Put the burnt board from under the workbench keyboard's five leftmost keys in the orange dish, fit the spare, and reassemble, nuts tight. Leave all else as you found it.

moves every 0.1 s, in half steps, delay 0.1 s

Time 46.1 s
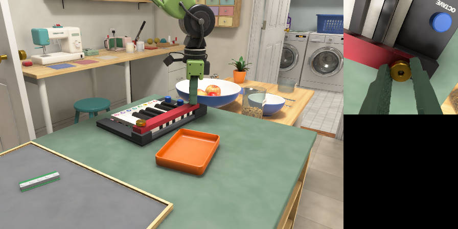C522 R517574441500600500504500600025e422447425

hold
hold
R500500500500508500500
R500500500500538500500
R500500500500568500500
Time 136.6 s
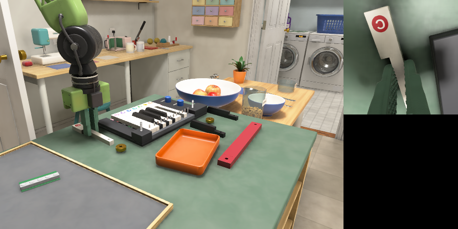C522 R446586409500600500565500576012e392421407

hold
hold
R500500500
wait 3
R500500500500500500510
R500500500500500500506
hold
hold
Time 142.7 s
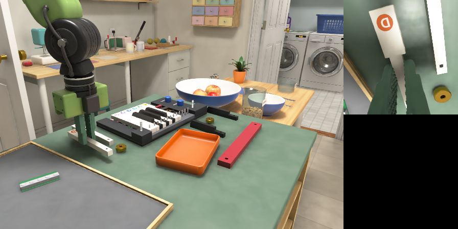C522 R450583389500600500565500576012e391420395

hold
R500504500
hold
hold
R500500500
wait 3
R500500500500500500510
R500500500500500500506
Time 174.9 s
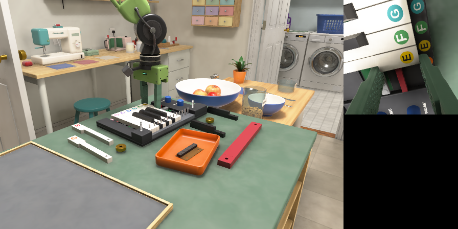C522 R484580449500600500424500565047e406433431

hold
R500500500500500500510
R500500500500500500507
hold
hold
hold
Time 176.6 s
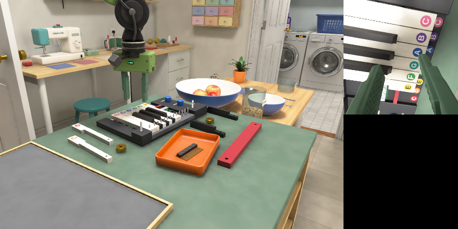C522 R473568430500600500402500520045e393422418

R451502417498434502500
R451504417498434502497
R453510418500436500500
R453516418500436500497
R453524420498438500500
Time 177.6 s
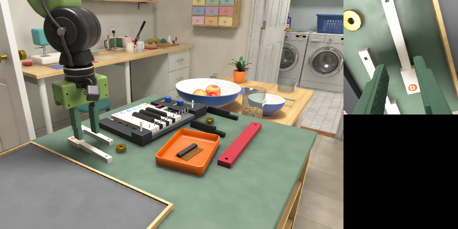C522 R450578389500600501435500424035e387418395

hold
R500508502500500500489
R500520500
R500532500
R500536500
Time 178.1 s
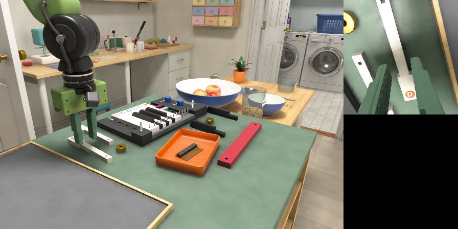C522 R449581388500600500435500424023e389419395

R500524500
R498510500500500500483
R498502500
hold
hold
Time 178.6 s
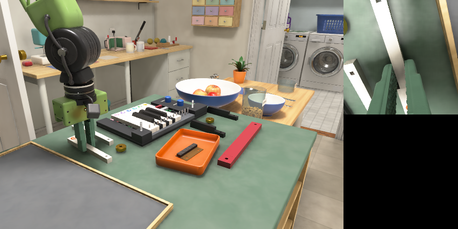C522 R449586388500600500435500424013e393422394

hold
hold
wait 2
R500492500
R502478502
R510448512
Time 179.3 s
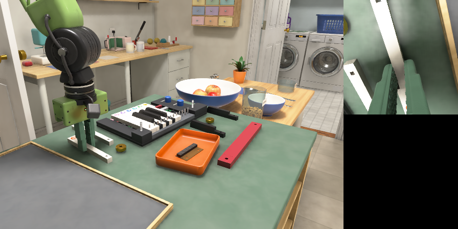C522 R449586388500600500435500424012e393422394

R520424524
R539422548
R559438571500502500500
R575466589
R579488593
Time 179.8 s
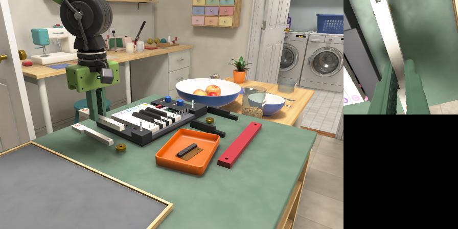C522 R458569399500600500435500424012e384416401

R581500595
R581500597
R581502597
R579506595
R575514591
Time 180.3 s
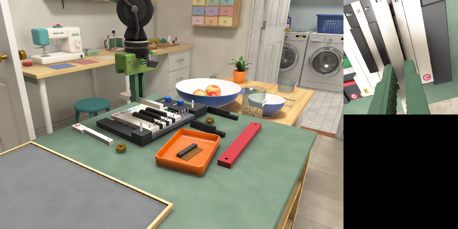C522 R479567425499600500435499424012e397424416

R569528583
R549536555
R524534528
R508518508
R502506502
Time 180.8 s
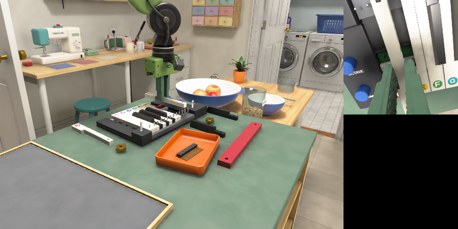C522 R494574443500600500435500424012e409435426

R500500500
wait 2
R498502500
R500504500
R500508500
R500510500
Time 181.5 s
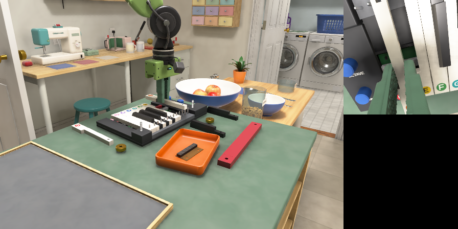C522 R494575444500600500435500424012e409435427

R500510500
R500510500
R500510500
R500512500
R500512500
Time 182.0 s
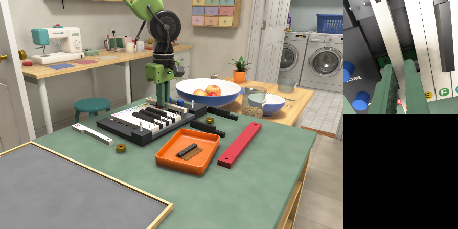C522 R494578444500600500435500424012e411437427

R500512498
R500510498
R498510498500498500500
R498508498
hold
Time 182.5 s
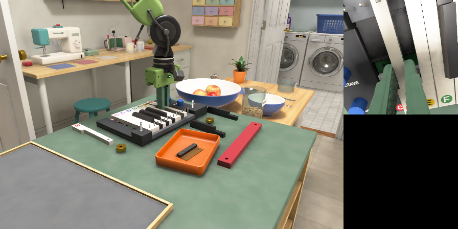C522 R494581443500600500435500424012e412438427

hold
R500502500500500500510
R500502500500500500505
hold
hold
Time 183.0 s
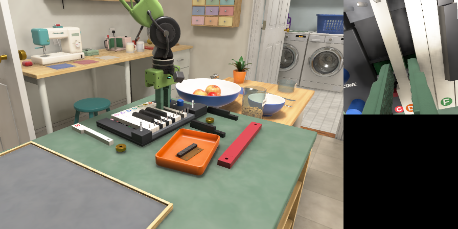C522 R494582443500600500436500424022e412438427

R500496500
R500486500
R500474500
R500466500
R490462494500500500503
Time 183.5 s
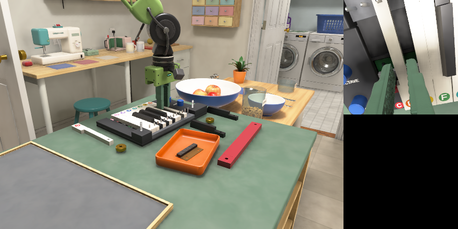C522 R494579443500600500436500424017e411437427

R464464474
R438470455500500500506
R419482443
R409492437500500500504
R405500435
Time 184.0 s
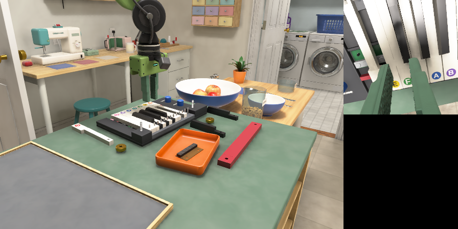C522 R482571435500600500435501424023e400427421

R405504433498500502504
R407510435
R409518437500500502503
R415526441
R431530453
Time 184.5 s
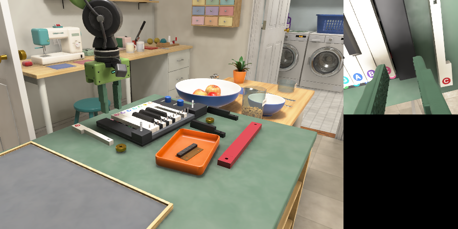C522 R457573416500600500436500423034e387417411

R458528470
R480522484
R492512494
hold
hold
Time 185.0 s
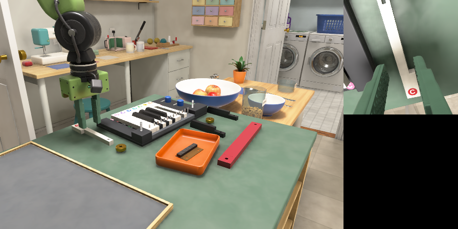C522 R446579409500600500436500423034e386417407

hold
R500508500500500500489
R500520500
R502532500500502500500
R500536500
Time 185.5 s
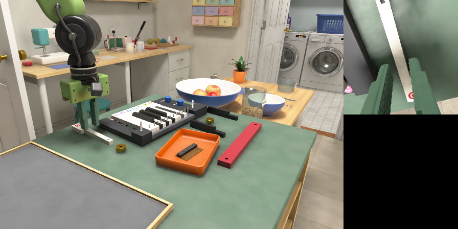C522 R446582409500600500436500424023e388418407

R500526500
R500510500500500500483
hold
hold
hold
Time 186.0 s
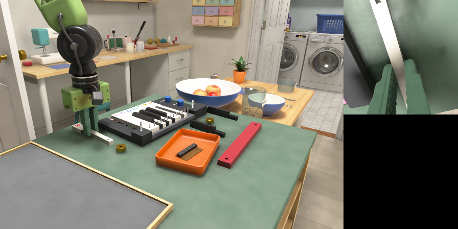C522 R446586409500600500435500424013e392421407

hold
hold
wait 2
R500492500
R502478502
R516450512
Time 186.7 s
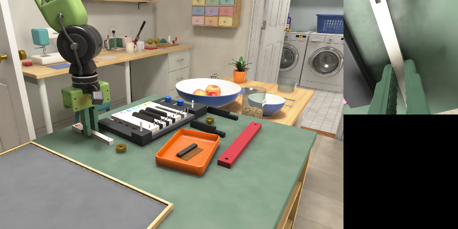C522 R446586409500600500435500424012e392420407

R538430528
R567440549
R591462567
R603484577
R605496579
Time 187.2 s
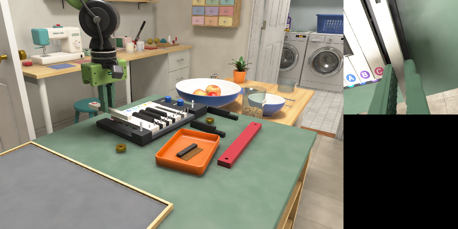C522 R460572419499600500435499424012e388418413

R607502579500502498500
R605502579
R603506577
R597512571
R573516551
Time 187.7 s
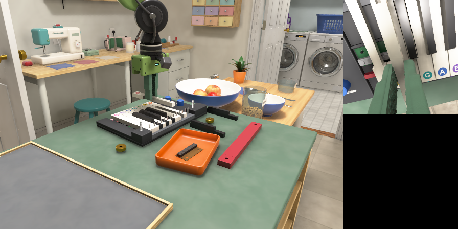C522 R488571441499600499434499425012e404431425

R542518532
R518512514
R506504504
hold
hold
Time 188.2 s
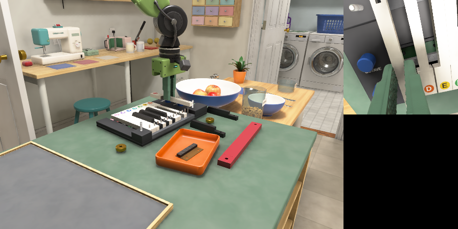C522 R499574449500600500434500425012e412438430

R500502500
hold
R500504500
R500508500
R500512500
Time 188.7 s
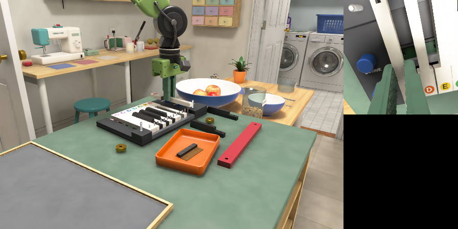C522 R499575449500600500434500425012e412438430

R500512500
R500510500
R500510500
R500510500
R500512500
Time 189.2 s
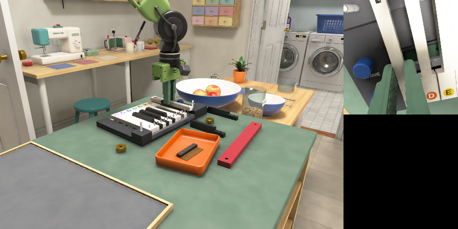C522 R499578449500600500434500425012e413439430

R500512498
R500510498500498500500
R498510498500496500500
hold
hold
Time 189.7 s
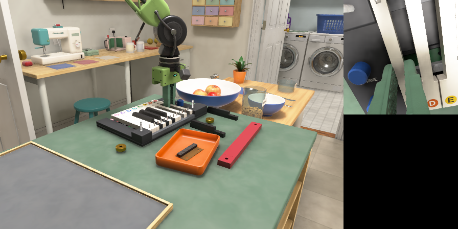C522 R499581449500600500436500424012e415441430

R500502500
R500502500500500500510
R500502500500500500505
hold
hold
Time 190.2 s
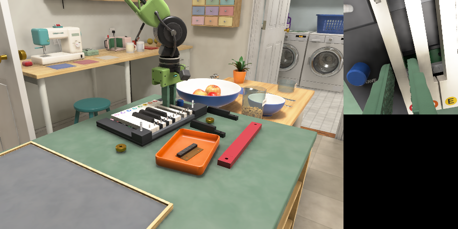C522 R499582449500600500436500424017e415441430

R500498500
R500492500
R500482500
R500470500
R502460500500500500504
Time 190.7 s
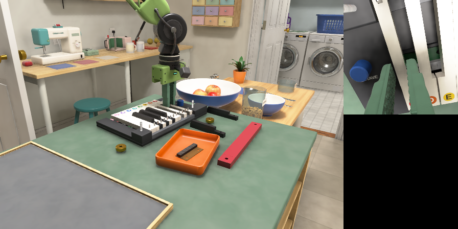C522 R499579449500600500436500423017e414440430

R530452500
R566450497500500500510
R600468495
R622486495500500500506
R628512497
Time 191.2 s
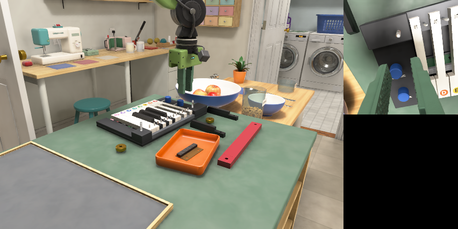C522 R515567448500600500436500423030e416442429

R620532497
R588542497
R550542497
R520524500
R508512500
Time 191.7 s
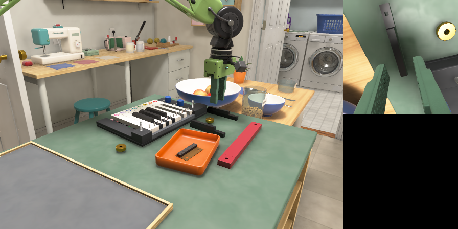C522 R538575447500600500436500423033e435463429

hold
hold
R500510500500500500489
R500520500
R500530500
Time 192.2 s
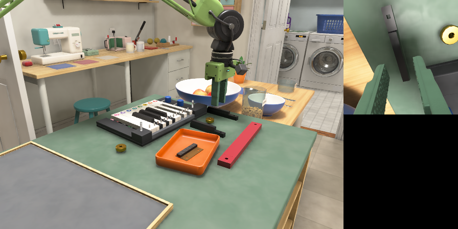C522 R539578447500600500436500423031e436464429

R500534500
R500526500
R500514500500500500478
hold
hold
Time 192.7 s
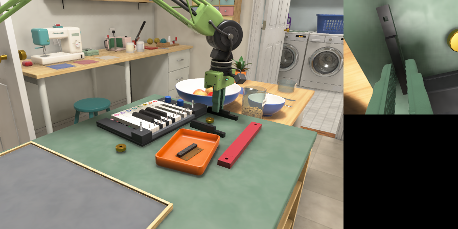C522 R539584447500600500436500423012e438467430

hold
hold
hold
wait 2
R500492500
R498478500
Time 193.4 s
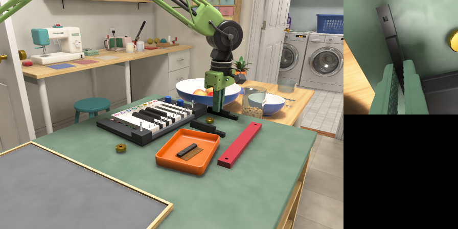C522 R539584447500600500436500423010e438467430

R486448498
R468422494
R436418487
R408436479
R388464475
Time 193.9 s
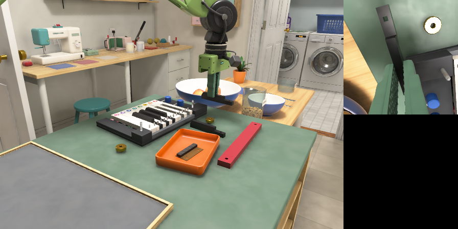C522 R531569446501600500436500423010e429455428

R378488475
R380512475
R392526477
R428534485
R464534492
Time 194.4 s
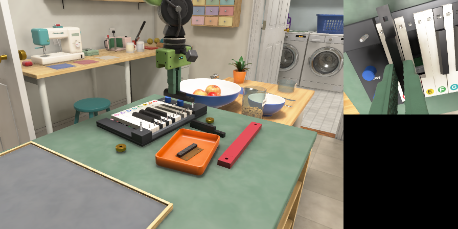C522 R500567439501600500436501423010e409434424

R488524496
hold
hold
hold
hold
R500502500
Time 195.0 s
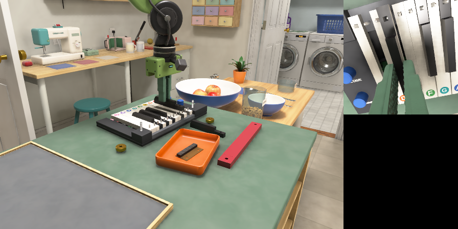C522 R495572438500600500436500423010e408434423

R500504500
R500508500
R500510500
R500512500
R500512500
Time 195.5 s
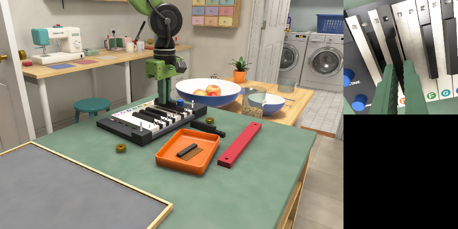C522 R495574438500600500436500423010e409435423

R500512500
R500512500
R500510500
R500510500
R500510500
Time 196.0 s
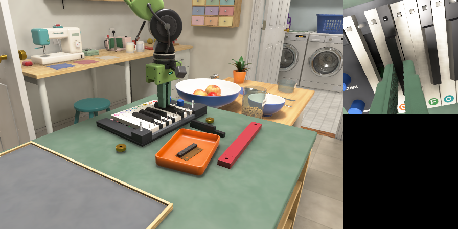C522 R495577438500600500436500423010e411436424

R500510500
R500508500
hold
hold
R500502500500500500510
R500502500500500500507
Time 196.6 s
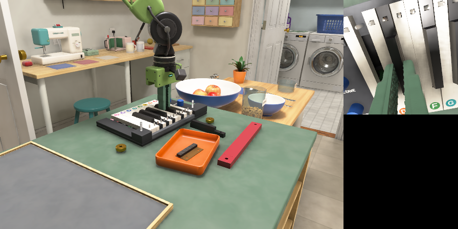C522 R495579438500600500436500423010e412437424

hold
hold
R500492500
R500474500
R512462492500500500504
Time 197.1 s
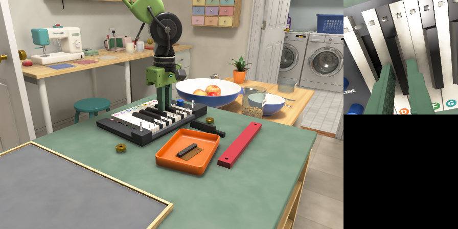C522 R495579438500600500436500423017e411437424

R538466474
R564482453500500500510
R579494439
R583504437500500500505
R581514439
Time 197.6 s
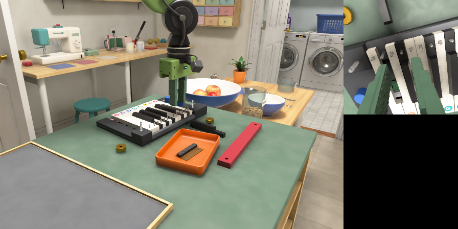C522 R508571429500600500436500423028e415439418

R567520449
R542522468
R520518486
R508508494
hold
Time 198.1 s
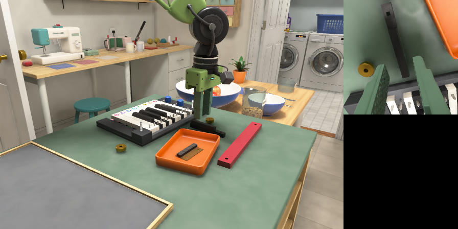C522 R522576418500600500436500423033e426450412

hold
hold
R500508500500500500489
R500518502500502500500
R500532502
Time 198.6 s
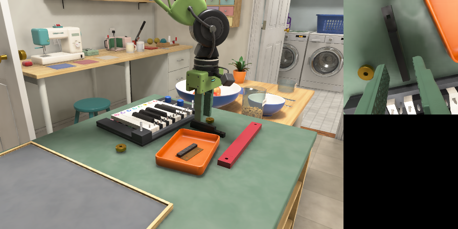C522 R523578418500600500436500424029e426450412

R498536500
R500526498
R500510500500500500478
hold
hold
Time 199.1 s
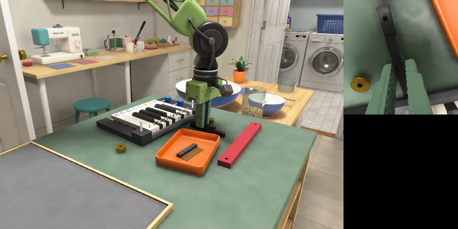C522 R523584418500600500435500424012e429453412

hold
hold
hold
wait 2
R500492500
R500478502
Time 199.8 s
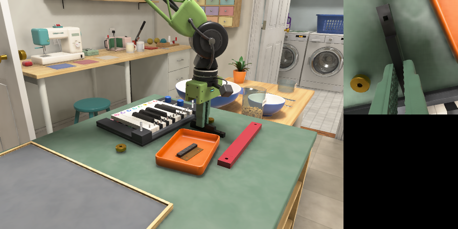C522 R523584418500600500435500424010e429453412

R492444508
R480418522
R453426553
R429460581
R417486595500498500500
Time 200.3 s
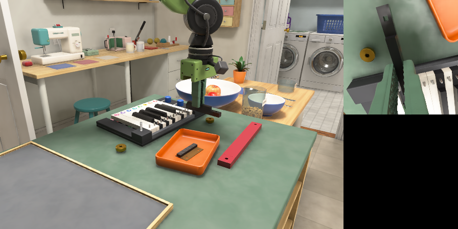C522 R517569423500600500435500424010e420444415

R419504591
R443520565
R470528534
R488522512
R496508504
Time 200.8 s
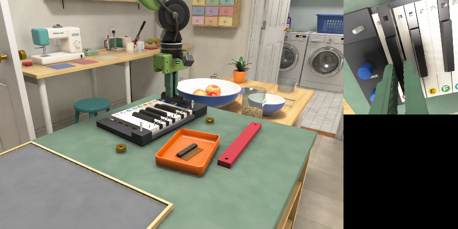C522 R500571443500600500436500424010e411436426

hold
hold
hold
R500502500
R500504500
R500508500
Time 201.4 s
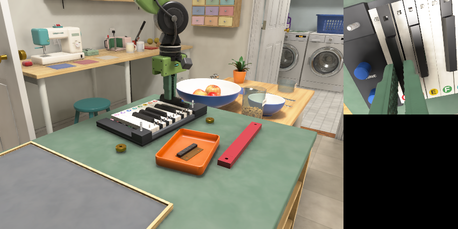C522 R500572443500600500436500424010e411437426

R500510500
R500510500
R500510500
R500512500
R500512500
